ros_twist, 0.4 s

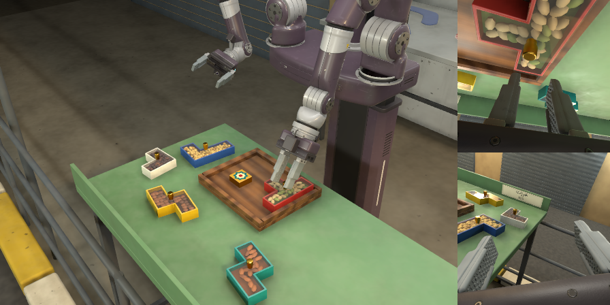R 289 -329 157, 94 32 -7, 32 -85 41, 94. L 446 210 89, 59 6 -81, -10 99 0, 33. Base. Camera 1138 909 818, -50 -67 -55, -79 62 -3

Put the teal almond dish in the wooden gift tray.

right_twist: {linear: {x: 0.001, y: 0.000, z: 0.000}, angular: {x: 0.00, y: 0.00, z: 0.00}}
right_gripper: {position: 0.094}
left_twist: {linear: {x: 0.183, y: 0.111, z: 0.015}, angular: {x: -0.02, y: -0.01, z: -0.25}}
left_gripper: {position: 0.039}
cmd_vel: {linear: {x: 0.000, y: 0.000}, angular: {z: 0.000}}
